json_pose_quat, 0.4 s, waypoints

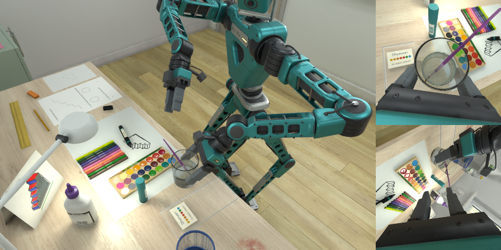R 434 257 198, 36 71 -60, -37 70 61, 38. L 427 419 77, 67 -6 -74, -9 -100 0, 81. Camera 573 927 751, -20 -71 -68, -96 27 0
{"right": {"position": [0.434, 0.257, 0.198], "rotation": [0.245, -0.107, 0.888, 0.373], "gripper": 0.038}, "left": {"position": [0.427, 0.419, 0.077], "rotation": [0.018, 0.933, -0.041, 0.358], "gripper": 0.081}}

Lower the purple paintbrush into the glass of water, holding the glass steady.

{"right": {"position": [0.433, 0.252, 0.201], "rotation": [0.244, -0.107, 0.889, 0.372], "gripper": 0.041}, "left": {"position": [0.469, 0.481, 0.079], "rotation": [-0.004, 0.933, 0.012, 0.360], "gripper": 0.067}}
